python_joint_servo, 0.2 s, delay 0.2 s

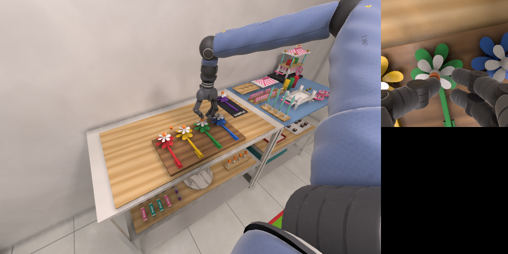R joints 123 55 -133 107 -70 13 -121, 718 -446 122, 1 1 -100, -21 -98 -1, 12, tips 0 -16 174, 15 18 178, -15 19 178. Torso joints 632. Base. Head -28 41. Camera 128 -45 660, 67 -35 -66, -47 -89 0
arm.servo_j([2.149, 0.957, -2.319, 1.862, -1.222, 0.234, -2.109])
arm.gripper.move(0.012)
arm.move_thumb(0.000, -0.016, 0.174)
arm.move_index(0.015, 0.018, 0.178)
arm.move_middle(-0.015, 0.019, 0.178)
torso.move(0.632)
base.move(0.000, 0.000, 0.000)
head.move(-0.484, 0.718)

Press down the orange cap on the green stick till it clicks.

arm.servo_j([2.126, 0.951, -2.328, 1.856, -1.213, 0.216, -2.109])
arm.gripper.move(0.020)
arm.move_thumb(0.000, -0.024, 0.180)
arm.move_index(0.015, 0.019, 0.178)
arm.move_middle(-0.015, 0.020, 0.178)
torso.move(0.631)
